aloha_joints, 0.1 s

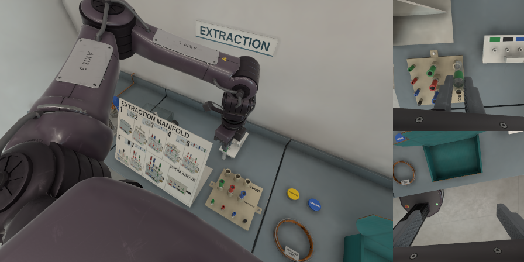R joints 9 143 -11 103 -77 51 99, 352 -488 477, 0 0 -100, 0 -100 0, 110. L joints 106 38 -116 108 -71 7 65, 453 155 211, 1 0 -100, 100 -6 1, 15. Torso joints 883. Base. Head 36 52. Camera 117 41 727, 50 36 -79, 59 -81 0
[1.852, 0.660, -2.017, 1.888, -1.239, 0.118, 1.136, 0.14, 0.153, 2.488, -0.195, 1.790, -1.349, 0.885, 1.725, 1.00, 0.883, 0.000, 0.000, 0.000, 0.628, 0.907]

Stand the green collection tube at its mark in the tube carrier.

[1.980, 0.794, -2.089, 1.906, -1.267, 0.197, 1.044, 0.10, 0.152, 2.488, -0.194, 1.789, -1.349, 0.885, 1.725, 1.00, 0.883, 0.000, 0.000, 0.000, 0.626, 0.906]
